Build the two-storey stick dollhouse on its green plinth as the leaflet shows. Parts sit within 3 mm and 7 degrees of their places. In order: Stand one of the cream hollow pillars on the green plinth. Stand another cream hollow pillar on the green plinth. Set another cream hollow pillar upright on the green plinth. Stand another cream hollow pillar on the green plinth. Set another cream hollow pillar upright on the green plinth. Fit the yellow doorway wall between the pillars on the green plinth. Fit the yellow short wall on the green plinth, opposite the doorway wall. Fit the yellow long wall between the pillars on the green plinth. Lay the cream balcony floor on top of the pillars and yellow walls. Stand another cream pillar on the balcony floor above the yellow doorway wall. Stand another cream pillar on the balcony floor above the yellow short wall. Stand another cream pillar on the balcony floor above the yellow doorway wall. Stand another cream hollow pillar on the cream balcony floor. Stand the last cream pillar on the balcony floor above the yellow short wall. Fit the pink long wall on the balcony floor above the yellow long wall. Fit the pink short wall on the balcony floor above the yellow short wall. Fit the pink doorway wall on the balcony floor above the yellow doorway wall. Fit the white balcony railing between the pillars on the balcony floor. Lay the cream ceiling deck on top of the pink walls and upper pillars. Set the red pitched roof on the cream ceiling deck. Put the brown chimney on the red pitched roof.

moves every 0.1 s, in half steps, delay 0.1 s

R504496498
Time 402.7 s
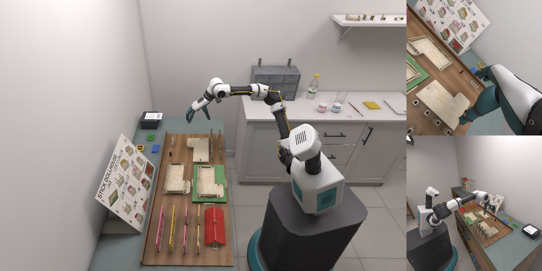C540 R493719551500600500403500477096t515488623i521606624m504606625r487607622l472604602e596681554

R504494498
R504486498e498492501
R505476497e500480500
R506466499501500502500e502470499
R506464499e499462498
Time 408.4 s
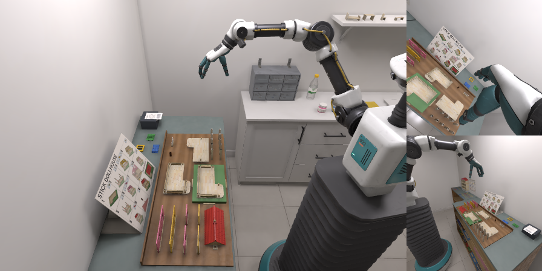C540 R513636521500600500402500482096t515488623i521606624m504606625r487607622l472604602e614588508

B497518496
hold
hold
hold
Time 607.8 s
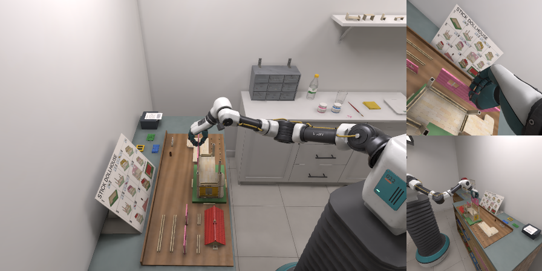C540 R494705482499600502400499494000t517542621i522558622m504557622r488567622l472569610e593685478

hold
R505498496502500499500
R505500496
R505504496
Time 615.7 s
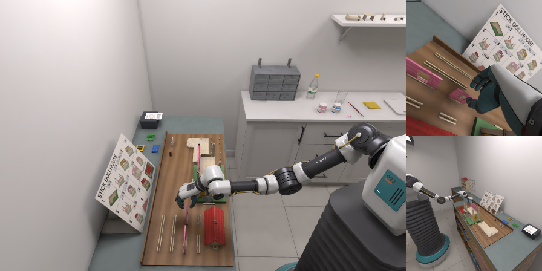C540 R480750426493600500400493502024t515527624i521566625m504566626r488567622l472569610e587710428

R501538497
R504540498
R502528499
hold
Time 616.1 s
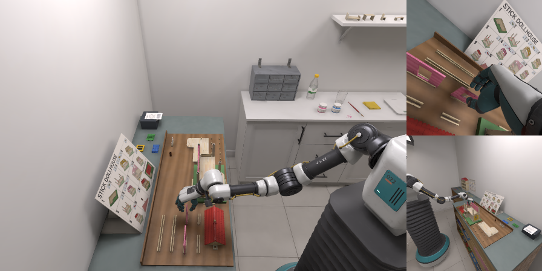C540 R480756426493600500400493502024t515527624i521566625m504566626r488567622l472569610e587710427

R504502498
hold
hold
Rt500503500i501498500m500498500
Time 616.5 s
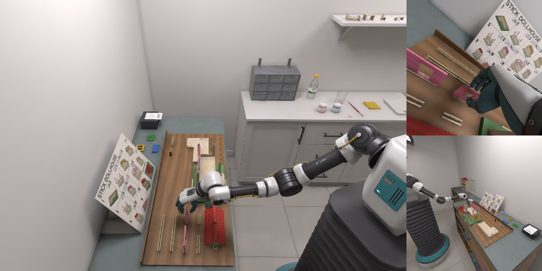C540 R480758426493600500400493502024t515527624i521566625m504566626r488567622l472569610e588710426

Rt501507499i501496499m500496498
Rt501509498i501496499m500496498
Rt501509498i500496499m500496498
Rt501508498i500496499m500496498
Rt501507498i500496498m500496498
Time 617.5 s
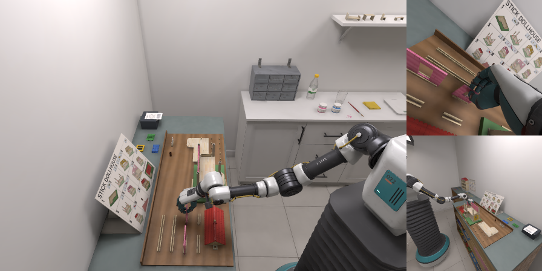C540 R480758426493600500400493502001t517542622i522557623m504558622r488567622l472569610e588710426

hold
R503480501i499497499
R502462504500502500500
R500446518502510499500
R495438537503520501500
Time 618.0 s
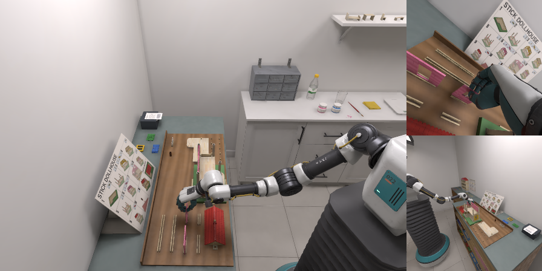C540 R480755427493600500400493502000t517542622i522558622m505557621r488567622l472569610e588710427

R492434559503530501500
R492434572504536498500
R492432577504538498500
R494430580502540499500
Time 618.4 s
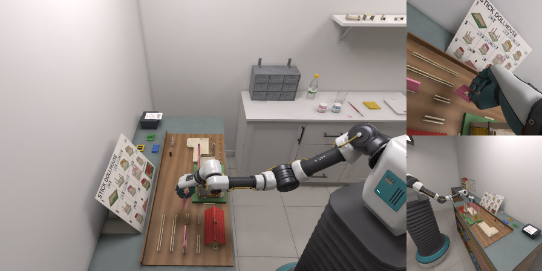C540 R478743438493600503403493521000t517542622i521558622m505556621r488567622l472569610e585707431

R496428577502540499500
R498424576502540499500
R502418574504540498500
R506414574504540498500
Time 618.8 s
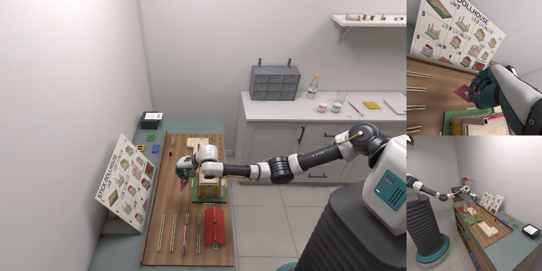C540 R477729455496600506413493548000t517542622i521558622m505556621r488567622l472569610e579700435

R513412571504540498500
R519414568502538499500
R527420567502540499500
R533432566503540496500
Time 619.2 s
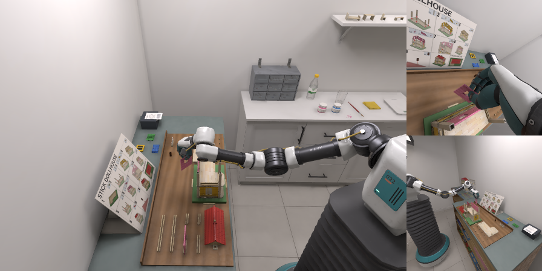C540 R479711470499600508430493571000t517542622i521558622m505556621r488567622l472569610e573690438

R539446568503540496500
R543462568501538497500
R548478568501538497500
R548488570501540497500
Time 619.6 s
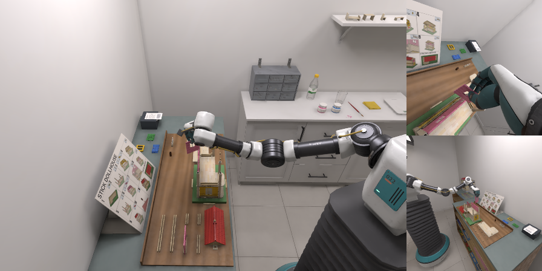C540 R486701485503600509453494588000t517542622i521558622m505556621r488567622l472569610e570683443

R548498570501540497500
R550504569501538497500
R543508559501532497500
R537512547501526497500
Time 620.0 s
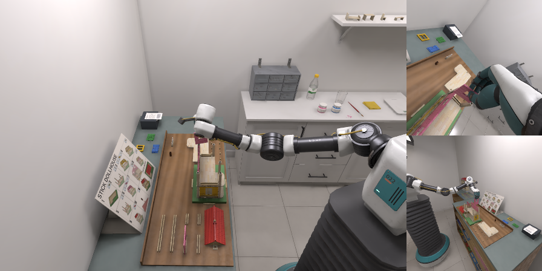C540 R497701501508599507483494598000t517542622i521558622m505556621r488567622l472569610e571679450

R524514528502516499500
R514514511502508499500
R508508503
hold
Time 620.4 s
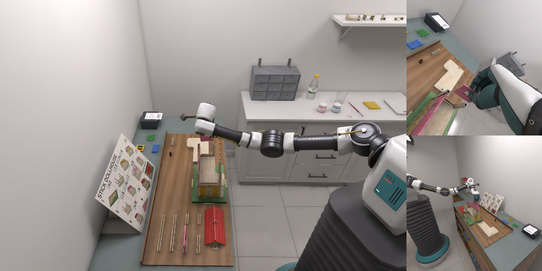C540 R501704507509599507493494600000t517542622i521558622m505556621r488567622l472569610e572679452

R504496498500500500500
hold
hold
hold
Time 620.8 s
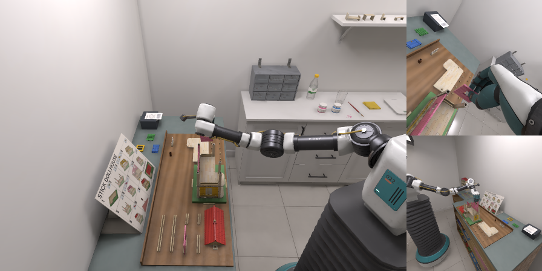C540 R501704507510599507493494600000t517542622i521558622m505556621r488567622l472569610e572679452

hold
hold
R505496497
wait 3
R504498500489500501500
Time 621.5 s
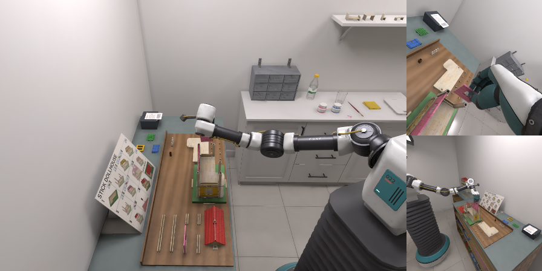C540 R501705507510599507493493600000t517542622i521558622m505556621r488567622l472569610e572679452

R504504505481498502500
R504506505486498502500
R504510500
R503508496
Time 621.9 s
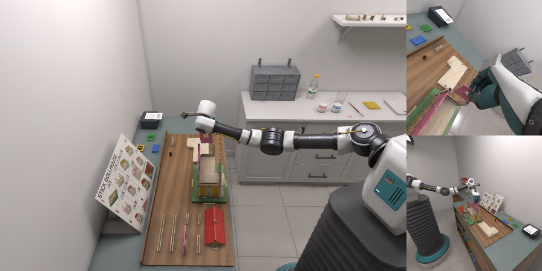C540 R501707508509600498492503600000t517542622i521558622m505556621r488567622l472569610e572678454

R503506496
R501502497
R499502498
R504500500500502504500
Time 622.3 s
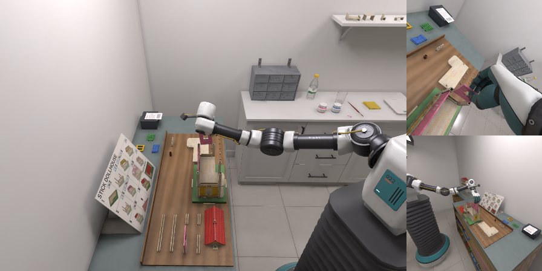C540 R500708507509600498492503600000t517542622i521558622m505556621r488567622l472569610e572678454

R511500499501500511500
R518504500501500515500
R519504498501500515500
R513502499500500509500
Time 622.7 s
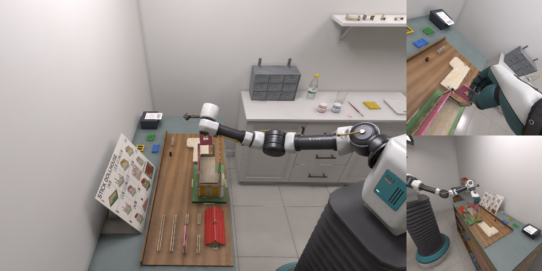C540 R502710508501600499492502600000t517542622i521558622m505556621r488567622l472569610e576683457

R507498497
R503496496
hold
R503498496
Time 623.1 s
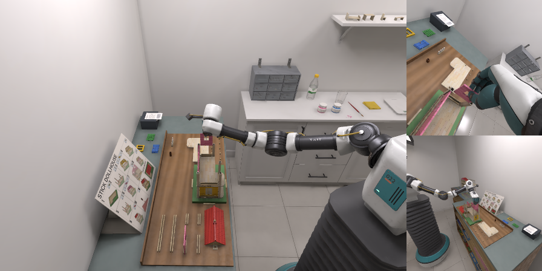C540 R502710507499600498492502600000t517542622i521558622m505556621r488567622l472569610e579686460

R504514498
R505534497499500503500
R505552496
R503556496
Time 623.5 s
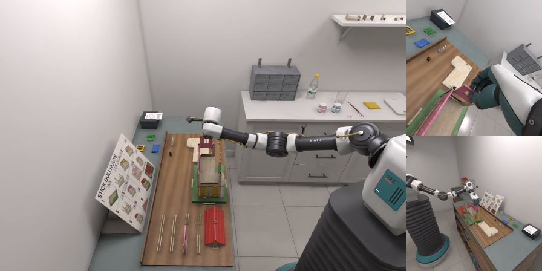C540 R502715507498600498492502600000t517542622i521558622m505556621r488567622l472569610e580688460

R504548498
R504532500
R504514498
hold
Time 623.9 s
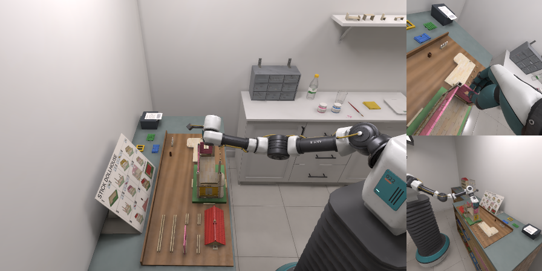C540 R502725507498600498492502600000t517542622i521558622m505556621r488567622l472569610e582691459

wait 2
R504498498
R503498501502500499500
R504500500
R504500498
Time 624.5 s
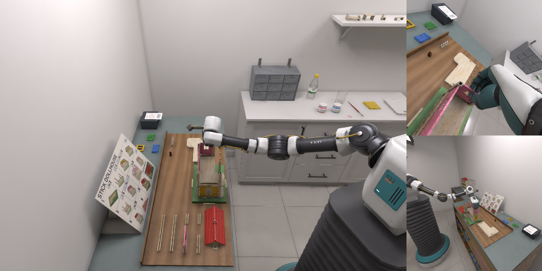C540 R502726507498600498492502600000t517542622i521558622m505556621r488567622l472569610e582691459

R504502498
R504502498
R504502498
R505504497
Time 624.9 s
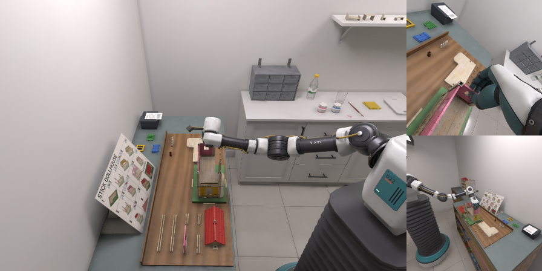C540 R502727507498600499492501600000t517542622i521558622m505556621r488567622l472569610e582692459

R505504497499500503500
R505504497
R504502500
R504502500501500502500
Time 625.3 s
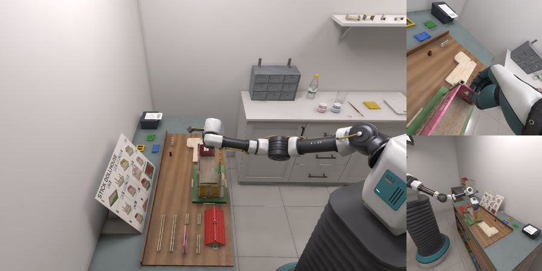C540 R502729507497600498492502600000t517542622i521558622m505556621r488567622l472569610e583693459

hold
R504496498
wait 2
Rt500502499i500498499m500499499
R504494498t500499500i500499500m500499500
R504492498t500498500i500502500m500502500r500502500l500502500
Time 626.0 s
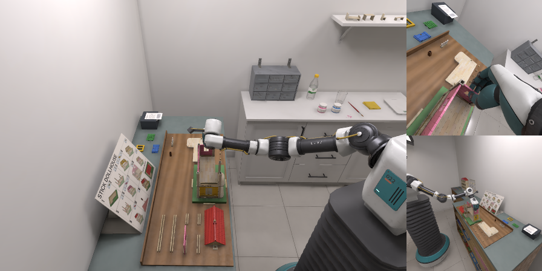C540 R502729507497600498492501600001t517541622i522558622m505556621r488567622l472569610e584693459

R504492498t500496500i500505500m500505500r500505500l500505500
Rt499489501i500510501m500509501r500506500l500506500
Rt499487502i500509502m500509503r500502500l500502500
Rt499489502i500505502m499507503l500499500
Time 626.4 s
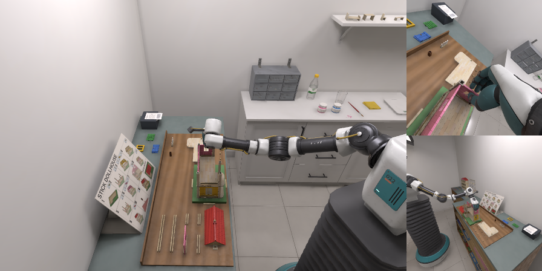C540 R503729507497600498492501600016t516533623i522565623m505563622r488572622l472575610e584693459

Ri500502501m499504502
Rt500496500i499501501m500503501
R504494498t500502500i499499501m500498501r500496500l501497500
R504482498t500506499i499500500m500500501l501496500
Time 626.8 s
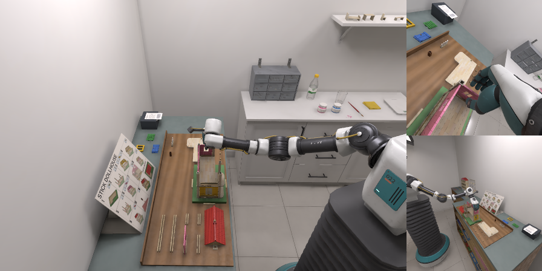C540 R503729507497600498492501600029t515525624i521569625m504569624r488571622l472573610e584693459

R503466496t500501500i500498500m500499500l500498500
R500450487500496500500t500506499i500496499m500498499l500498500
R495440471502492499500t500499501i500499500m500498500
R486446442503482501500t500505499i500498500
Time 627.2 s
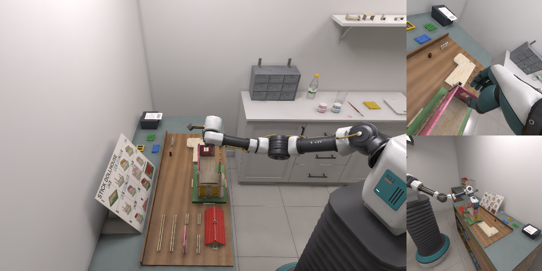C540 R502724507497600498491501600024t515529624i521567625m504568625r488567622l472570610e583692460

R479464413503474501500t500497501i500500501
R474478397502468499500
R472482394502466499500
R470488395502464499500
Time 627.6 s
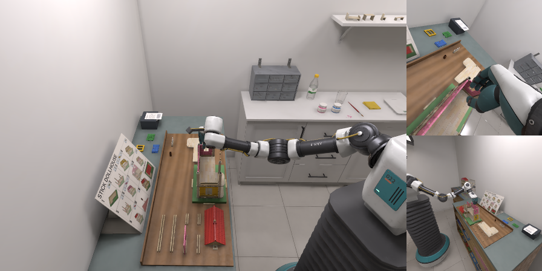C540 R498716491497600500475499597023t515529624i521566626m504566625r488567622l473569610e582694454

R470494395502462499500
R471502396503462501500
R476510401503464501500
R477520405501464502500
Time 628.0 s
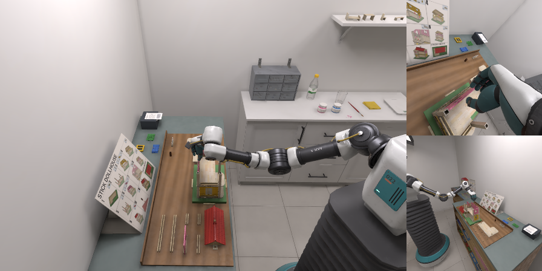C540 R491715469497600501450498586024t515527625i521566626m504566625r488567622l473569610e579698442

R479526408501462502500
R483534407503462501500
R486538409503462501500
R488542408501462502500
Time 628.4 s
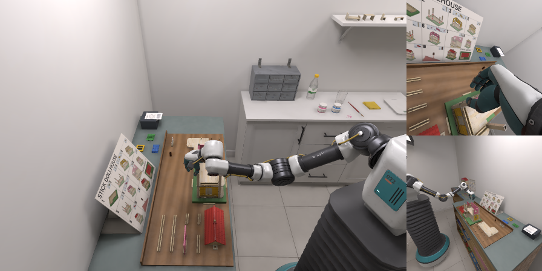C540 R486721450497600502429496570024t515527625i521566626m504566625r488567622l473569610e581702432

R489542406500462500500
R491542405500462500500
R493542406501464502500
R494544403501464502500
